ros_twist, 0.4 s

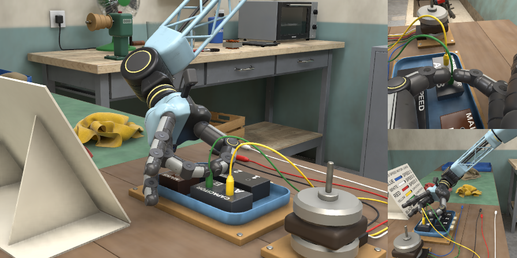R 832 -1 70, -5 89 -44, 100 7 2, 1, tips 0 -15 157, 30 109 169, 0 10 159, -30 98 174. Base. Camera 1174 658 333, -41 -88 -25, -91 42 1

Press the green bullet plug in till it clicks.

twist: {linear: {x: -0.001, y: 0.000, z: 0.003}, angular: {x: -0.01, y: 0.00, z: 0.00}}
gripper: {position: 0.028}
thumb: {thumb_x: 0.000, thumb_y: -0.040, thumb_z: 0.012}
index: {index_x: 0.000, index_y: 0.028, index_z: -0.023}
middle: {middle_x: 0.000, middle_y: 0.056, middle_z: 0.020}
ring: {ring_x: 0.000, ring_y: 0.045, ring_z: -0.032}
cmd_vel: {linear: {x: 0.000, y: 0.000}, angular: {z: 0.000}}
